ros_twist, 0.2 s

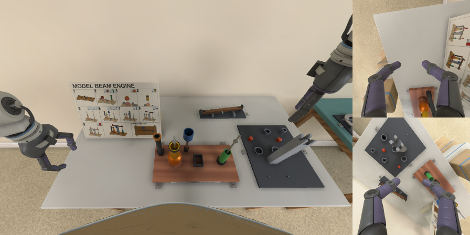R 338 -343 1105, -4 -2 -100, -71 70 1, 48, tips 0 -33 146, 0 32 147. L 268 373 952, 0 0 -100, 100 -8 0, 47, tips 0 32 146, 0 -31 147. Base. Head 0 52. Camera 95 1 1385, 62 0 -79, 0 -100 0

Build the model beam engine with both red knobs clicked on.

right_twist: {linear: {x: -0.020, y: -0.111, z: -0.024}, angular: {x: 0.02, y: -0.03, z: -0.69}}
right_gripper: {position: 0.049}
right_thumb: {thumb_x: 0.000, thumb_y: 0.000, thumb_z: 0.000}
right_index: {index_x: 0.000, index_y: 0.000, index_z: 0.000}
left_twist: {linear: {x: 0.000, y: -0.002, z: 0.001}, angular: {x: 0.00, y: 0.00, z: 0.00}}
left_gripper: {position: 0.047}
left_thumb: {thumb_x: 0.000, thumb_y: 0.000, thumb_z: 0.000}
left_index: {index_x: 0.000, index_y: 0.000, index_z: 0.000}
cmd_vel: {linear: {x: 0.000, y: 0.000}, angular: {z: 0.00}}
head: {pan: 0.00, tilt: 0.00}
